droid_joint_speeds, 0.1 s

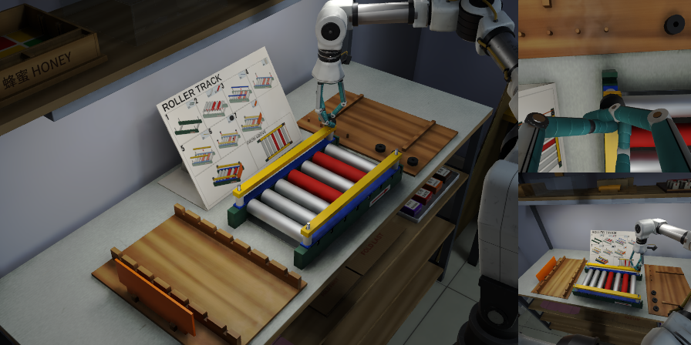R joints 113 44 -111 78 -76 85 64, 628 -235 931, -1 0 -100, -83 55 1, 23, tips 0 11 187, -7 -17 185, 17 17 190. Torso joints 283. Base. Camera -110 938 1815, 51 -61 -61, -77 -64 -1

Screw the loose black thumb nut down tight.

[0.01, -0.10, -0.05, -0.08, 0.00, 0.05, 0.86, 0.71, 0.000, -0.041, 0.057, 0.080, 0.038, 0.106, -0.038, 0.015, 0.051, 0.000, 0.000, -0.004, 0.00]
